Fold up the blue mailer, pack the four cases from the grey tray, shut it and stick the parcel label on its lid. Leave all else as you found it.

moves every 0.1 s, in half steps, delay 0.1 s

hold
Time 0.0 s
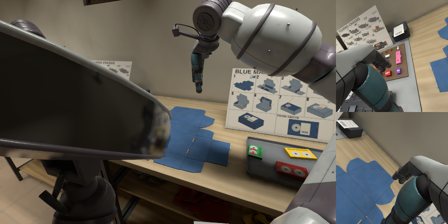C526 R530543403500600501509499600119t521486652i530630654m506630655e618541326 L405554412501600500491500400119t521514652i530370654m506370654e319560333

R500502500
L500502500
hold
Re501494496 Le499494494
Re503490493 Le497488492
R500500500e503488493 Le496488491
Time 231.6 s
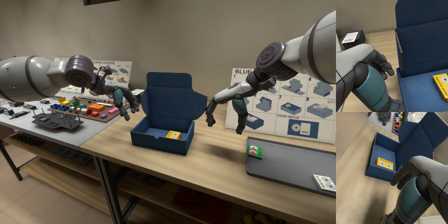C526 R551575375500600500423500564081t522507653i530608655m506608655e598483258 L459576407538592489479497402064t521484653i530399655m506399655e319532361

R531498492502538500500t500499500i500501500m500501500
R531498492502538500500
R531498490500538498500t500499500i500502500m500501500
R533498490500538498500m500501500
R531500492500538500500t500499500m500502500
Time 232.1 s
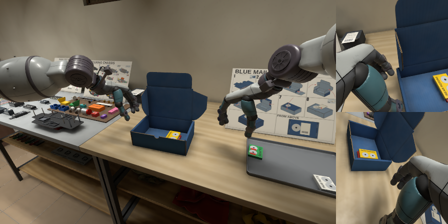C526 R560574372500600500451500587083t521506653i530610655m506609655e600478249 L459576407538592489479497402064t521484653i530399655m506399655e319532361

R531500492500538500500t500499500m500501500e502484477
R531500492500538500500t500499500m500501500e501486482
R533498492502538498500t500499500
R533502490500538498500t500499500i500501500m500501500
R531500492500538500500t500499500
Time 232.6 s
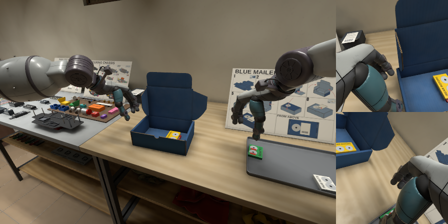C526 R568574370500600500484500599085t521505653i530611655m506611655e601475243 L459576407538592489479497402064t521484653i530399655m506399655e319532361

R533498492500538500500t500498500i500501500m500501500
R531500492500538498500
R531498492500538498500i500501500m500501500
R531500492500538500500
R533500492500538500500t500499500i500502500m500501500e501502494
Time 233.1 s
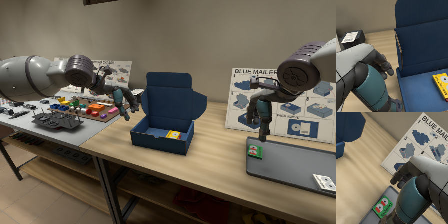C526 R577574368500600500519500598088t521504653i530612655m506612655e601478238 L459576407538592489479497402064t521484653i530399655m506399655e319532361

R531500492500538498500
R529498493500534498500
R517498495500522498500
R506500499
hold
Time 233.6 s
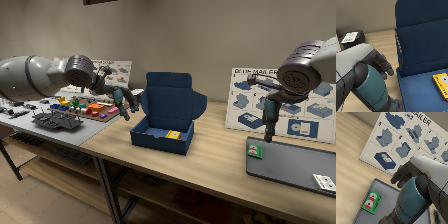C526 R585574366499600500548500588090t521503653i530613655m506613655e601479237 L459576407538592489479497402064t521484653i530399655m506399655e319532361

hold
R497522507
R494544513
R492568522502500500500e497520541
R493578528e495526550
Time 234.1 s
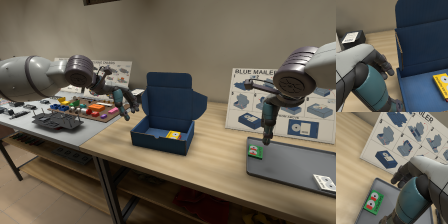C526 R584578367500600500548500588090t521503653i530613655m506613655e601481240 L459576407538592489479497402064t521484653i530399655m506399655e319532361

R492574524502502498500e494530546
R495562515e494528534
R497546507e496522521
R498536502e498516511
R500534500e498516511
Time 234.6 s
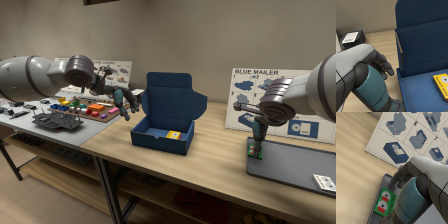C526 R582595373501600501549499587090t521503653i530613655m506613655e599487251 L459576407538592489479497402064t521484653i530399655m506399655e319532361

R500532500e497514509
R500520500
hold
Rm500502500
hold
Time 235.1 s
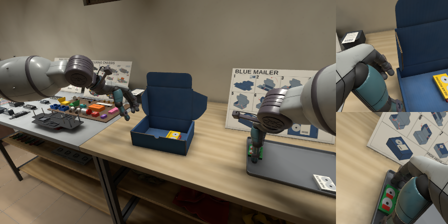C526 R582601373501600501549498587090t521503653i530613655m506612654e599490253 L459576407538592489479497402064t521484653i530399655m506399655e319532361

hold
R500504500
R500502500t500501500m500499501
Rt500504500i500498500m500495501
Rm500495500
Rt500504500i500498500m500495500
Rt500504500i500498500m500495500
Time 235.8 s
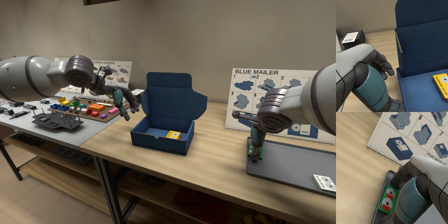C526 R582601373501600501549498587084t521505653i530612655m505609654e599490253 L459576407538592489479497402064t521484653i530399655m506399655e319532361

Rt500504500i500498499m500495500
Rt500504500i500497499m500495500
Rt500505500i500496500m500495500
Ri500494500m500495500
Rt500505500i500494500m500495500
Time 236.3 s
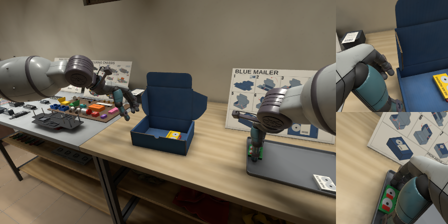C526 R582601373501600501549499587075t521509653i530607655m505602654e599490253 L459576407538592489479497402064t521484653i530399655m506399655e319532361

Rt500505500i500495500m500495500
Ri500495500m500495500
Rt501500500i500495500m501500500
Ri500495500m500501500
Ri500495500
Rt500504500i500499500m500498500
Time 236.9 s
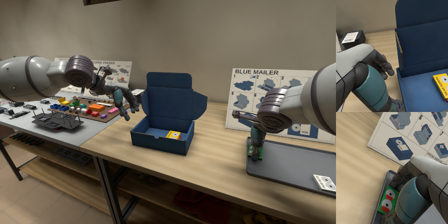C526 R582601373501600501549499587068t521510653i530598655m506599655e599490253 L459576407538592489479497402064t521484653i530399655m506399655e319532361

R500504498t500507500i500499500
R500508498
R502514498i500497500m500498500
R502520498
hold
R502504498
R502484498
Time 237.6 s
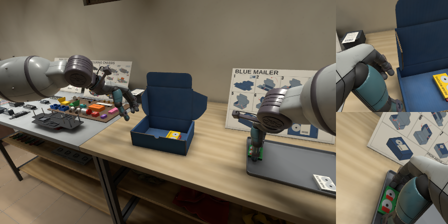C526 R582601373501600501549499587067t521511653i529598655m506598655e599490253 L459576407538592489479497402064t521484653i530399655m506399655e319532361

R502462500
R500440500e503470485
R496424499e505462483
R492416499e504462479
R482432501500496500500e503472483
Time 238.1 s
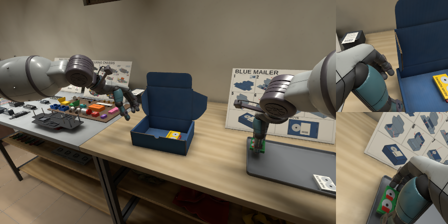C526 R582590373501600502549498587067t521512653i530599655m506599655e600485249 L459576407538592489479497402064t521484653i530399655m506399655e319532361

R472452505500490502500
R470478503498478500500
R472482505498468500500
R472488503498464502500
R468494502500462502500
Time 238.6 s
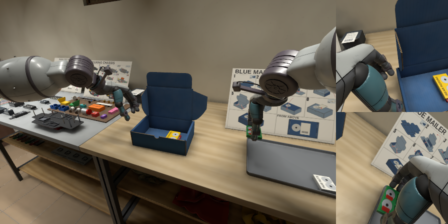C526 R576578374501600501535498594067t521512653i530599655m506599655e600480246 L459576407538592489479497402064t521484653i530399655m506399655e319532361

R466496502500462500500e499484504
R462496503500462500500e498480513
R460496505498462502500
R458500503498462502500
R459494507500462502500
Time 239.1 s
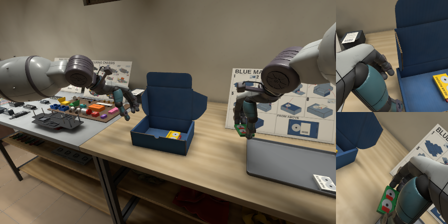C526 R565576374501600501497499600067t521512653i530599655m506599655e600475249 L459576407538592489479497402064t521484653i530399655m506399655e319532361

R458496503498462502500e497496519
R458498503498462500500e497510517
R458500505500462500500
R459498507500462502500
R456502506498462502500
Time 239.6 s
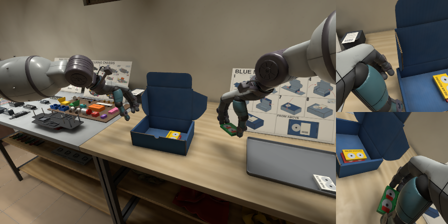C526 R554575376501600501463499593067t521512653i530599655m506599655e599476254 L459576407538592489479497402064t521484653i530399655m506399655e319531361

R457500508498462500500
R457498510500462500500
R453498510500464500500
R446502514498466500500e490512545
R429502521498466500500e484510560
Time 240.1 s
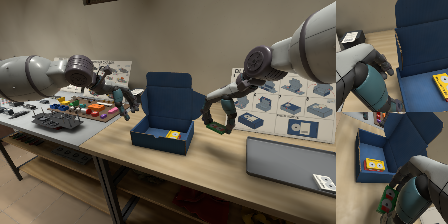C526 R543575377500600500436500577067t521512653i530599655m506599655e598479260 L459576407538592489479497402064t521484653i530399655m506399655e319532361

R414502530500464502500e478514573
R407504535500462502500e474518580
R409506537500462500500e468520585
R409508537500462500500e463522586
R413510538500466500500e458524585
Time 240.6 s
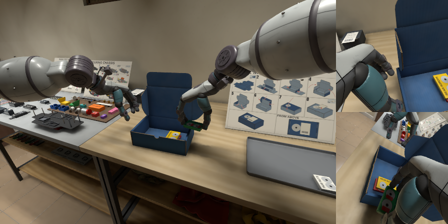C526 R521576385500600500414500551067t521512653i530599655m506599655e592483280 L459576407538592489479497402064t521484653i530399655m506399655e319532361

R424530540500474502500e455534577
R441550543500484502500
R462556535
R480552526
R492542514502500502500
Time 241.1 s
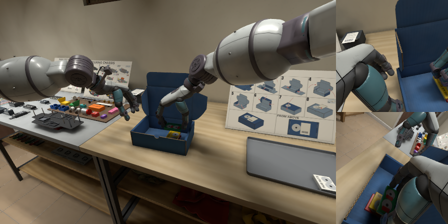C526 R503585395499600499405499532066t521512653i530599655m506599655e581492299 L459576407538592489479497402064t521484653i530399655m506399655e319532361

R497534505e493518507
R500532500m500497499
R500530500
R500520500
hold
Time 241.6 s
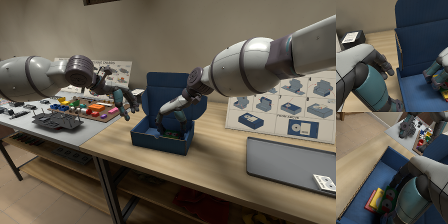C526 R501595397498600500405498532066t521512653i530598655m506598654e578498301 L459576407538592489479497402064t521484653i530399655m506399655e319532361

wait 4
Rt500503500i500498500m500499500
Rt499500500i500499500m500499500
Rt500499500i500501500m500501500
hold
Rt500499500i500502500m500502500
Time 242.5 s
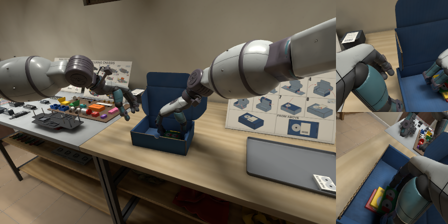C526 R501596397498600500405498533069t521510653i530599655m506599654e578499301 L459576407538592489479497402064t521484653i530399655m506399655e319532361

Ri500502500
Rt500495500i500505500m500505500
Rt500494500i500509500m500509500
Rt501497500
Rt501500500
hold
Rt500501500
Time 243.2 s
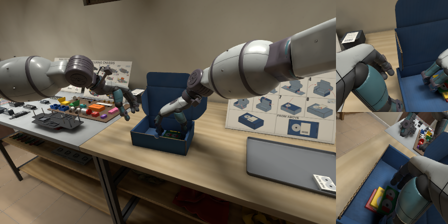C526 R501596397498600500405498533083t521506653i530609655m506609654e578499301 L459576407538592489479497402064t521484653i530399655m506399655e319532361

R502486500
R502460498
R510432488t500501500i500499500m500499500e517456483
R521418470500500498500e529442466
R543426458t500502500e538450449
R568452451498502498500t500506500i500497500m500498500e541472436
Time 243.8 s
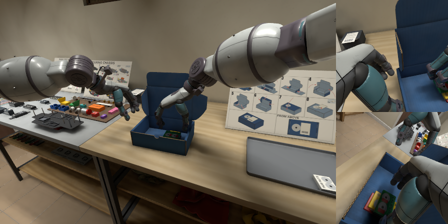C526 R505581393500600501405499532081t521507653i530609655m506608654e584488294 L459576407538592489479497402064t521484653i530399655m506399655e319532361

R587474454t500502500i500499500e540488430
R597486460498502500500t500504500i500498500e534496429
R599494462498502500500t500499500m500499500e530500432
R599496460498504500500e527498432
R598498458t500501500e525500435
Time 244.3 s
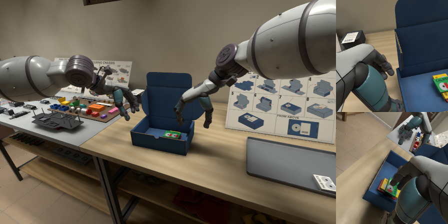C526 R529575382500600500406500535075t522511653i530606655m506607654e593487275 L459576407538592489479497402064t521484653i530399655m506399655e319532361

R599492460t500501500i500499500m500499500e521498437
R598498456e518500440
R596498456t500505500i500497500m500498500e516500442
R595498455500498500500t500501500i500499500e513500445
R595502453t500503500i500498500e511500449
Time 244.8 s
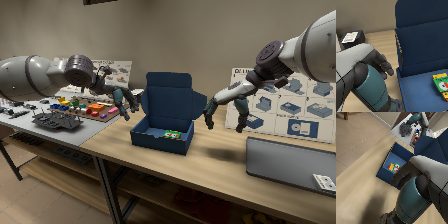C526 R555574370500600500406500535071t522513653i530604655m506605655e598487258 L459576407538592489479497402064t521484653i530399655m506399655e319532361

R595498455t500507500i500496500m500497500e510498454
R595500453498498498500t500501500i500499500m500499500e507500458
R595500453t500504500i500497500m500498500e505500460
R595496455500498498500t500497500i500501500e504498465
R595502453498498500500t500498500i500499500m500498500e505500471
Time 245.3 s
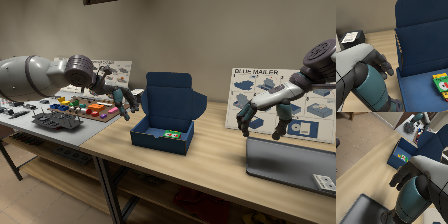C526 R581574358500600501406500534064t522517653i530601655m506603655e600487246 L459576407538592489479497402064t521484653i530399655m506399655e319531361

R595498455e503500473
R595498455500498498500t499500500m500498500e502500477
R595496455500498498500m500499500e501498482
R593502453498498498500t500501500i500499500e500502490
R590502456498498498500t501505500i500496500m500498500e501504494
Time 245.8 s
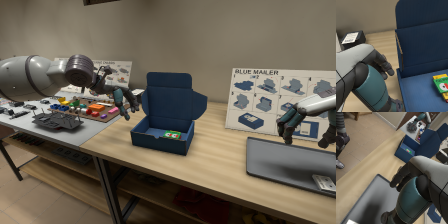C526 R604574347500600501405499532065t521515653i530601655m506601655e601487241 L459576407538592489479497402064t521484653i530399655m506399655e319531361

R577498464t500501500i500499500m500499500e501500496
R556500472
R532498484500498498500i500501500
R513498494
hold
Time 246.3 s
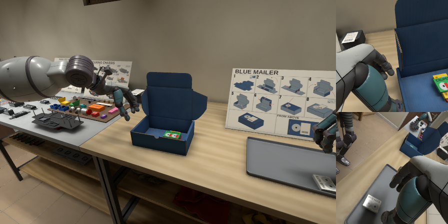C526 R622574338500600501405500530062t521517653i530599655m506599655e601487240 L459576407538592489479497402064t521484653i530399655m506399655e319532361

hold
hold
hold
Re500514498
Re499526496
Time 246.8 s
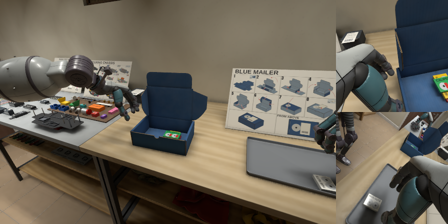C526 R622574338500600500405500530062t521517653i530599655m506599655e601487240 L459576407538592489479497402064t521484653i530399655m506399655e319532361

R500500500e497528494
Re497526494
Re497526496
Re497528496
Re497526496
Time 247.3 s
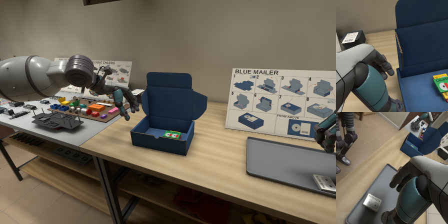C526 R622574338500600500405500530062t521517653i530599655m506599655e600496238 L459576407538592489479497402064t521484653i530399655m506399655e319532361

Re497526496
hold
Re500514500
R500498502
hold
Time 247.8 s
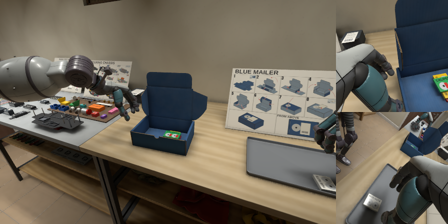C526 R622574338500600500405500530062t521517653i530599655m506599655e599500237 L459576407538592489479497402064t521484653i530399655m506399655e319532361

hold
hold
R493522495500500502500
R486546490
R481570485
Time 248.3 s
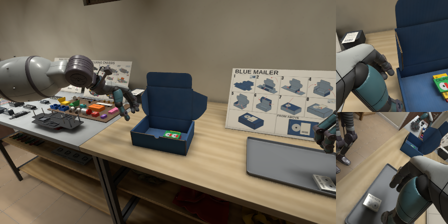C526 R621575337500600500405500530062t521517653i530599655m506599655e599501237 L459576407538592489479497402064t521484653i530399655m506399655e319532361

R479578483500500502500
R481574485
R486562488500498502500e496516501
R491548494
R495538497
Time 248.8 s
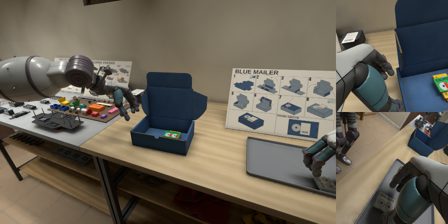C526 R616595333498600500405498530062t521517653i530599655m506599655e598507236 L459576407538592489479497402064t521484653i530399655m506399655e319532361

R498534500
R500530500
R500518500
hold
hold
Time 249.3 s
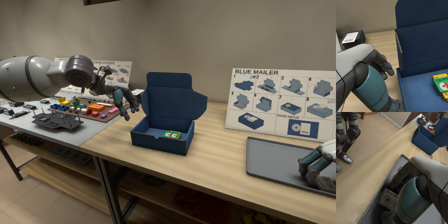C526 R616601334499600500405499530062t521517653i530599655m506599655e597509237 L459576407538592489479497402064t521484653i530399655m506399655e319532361

hold
R502506500
R502504498t500502500i500498500m500498500
R502502498t500505500i500495500m500495500
R500502500
Rt501505500i500495500m500495500
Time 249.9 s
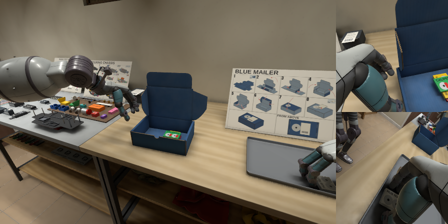C526 R616601333499600500405499530059t521518653i529597655m506597654e598509237 L459576407538592489479497402064t521484653i530399655m506399655e319532361

Ri500495500m500495500
Rt500504500i500495500m500495500
Rt500504500i500494500m500495500
Rt500505500i500494500m500495500
Rt500505500i500494500m500495500
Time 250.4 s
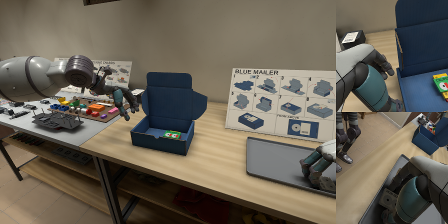C526 R616601333499600500405499530048t521521653i529589655m506589654e597509237 L459576407538592489479497402064t521484653i530399655m506399655e319532361

Rt500505500i500494500m500495500
Rt500506500i500494500m500495500
Rt500501500i500499500m500495500
Rt500504499i500498499m500500499
Rt500507499i500497499m500500499
R500504500
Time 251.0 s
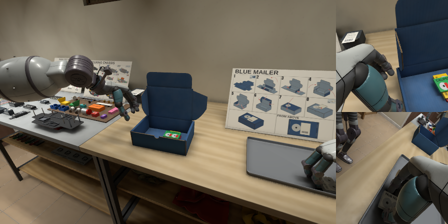C526 R616601333499600500405499530039t521523653i529582655m506584654e597509237 L459576407538592489479497402064t521484653i530399655m506399655e319532361

R500508500i500496499m500498500
R500514500
R500520498
hold
R500506500
R500486500
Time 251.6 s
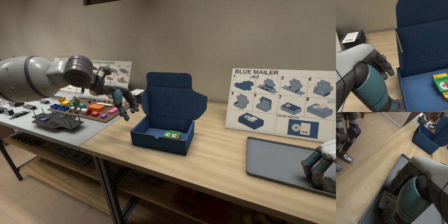C526 R616601333500600500405500530038t521523653i529581654m506583654e597510237 L459576407538592489479497402064t521484653i530399655m506399655e319532361

R500466500
R500444500
R500428498e505466485
R492418503e507464484
R473422517e506470489
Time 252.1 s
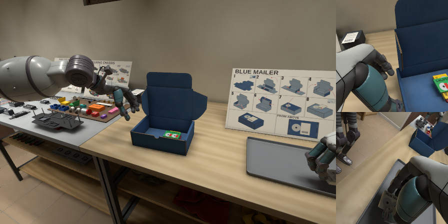C526 R616588333499600500405499530038t521524653i529582654m506583655e599503233 L459576407538592489479497402064t521484653i530399655m506399655e319531361

R445442532e504484497
R425460548e501492508
R414482552e499502518
R408496553e498508525
R410496555500500500500e497508529
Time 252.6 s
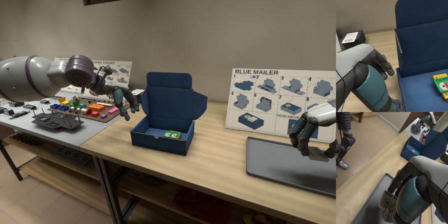C526 R601577342499600500404499530038t521524653i529582654m506583655e599501234 L459576407538592489479497402064t521484653i530399655m506399655e319532361

R412498552e495510531
R410498553e496512535
R410498553e495512540
R408498553e494512544
R410494555e492510546
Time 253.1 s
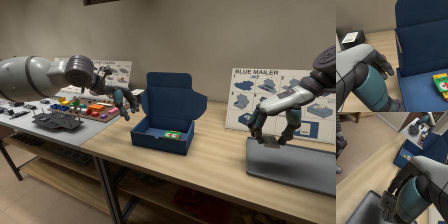C526 R574576358499600499404499530038t521524653i529582654m506583655e598504246 L459576407538592489479497402064t521484653i530399655m506399655e319532361

R410498553500500500500e491512550
R410498553e487514555
R410496553e485512553
R409498551502500500500e485510553
R409502547e484512556
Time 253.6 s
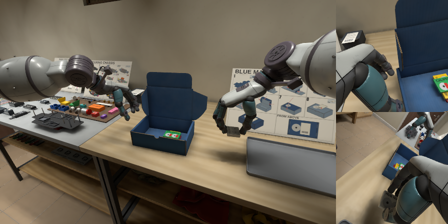C526 R550575372499600499405500530038t521524653i529582654m506583655e594507261 L459576407538592489479497402064t521484653i530399655m506399655e319532361

R406502543500502500500e482514556
R406500543e479512554
R403504540502502500500e477512555
R401506538e475512555
R403506538500502502500e472512558
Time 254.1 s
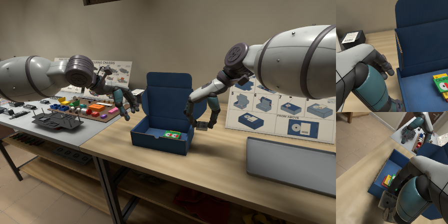C526 R525576383500600499405500531038t521524653i529582654m506583655e589510277 L459576407538592489479497402064t521484653i530399655m506399655e319532361

R408510541500502502500e470514558
R419524545502502502500e466520559
R433542546
R458544538t501507499
R478540526502500502500
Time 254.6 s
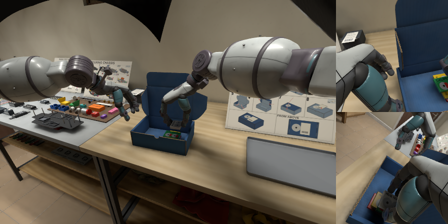C526 R505581393499600499405499532038t521524653i529582654m506583655e581515290 L459576407538592489479497402064t521484653i530399655m506399655e319532361

R492536512
R498534502
R502530500
R500528500
R498518500
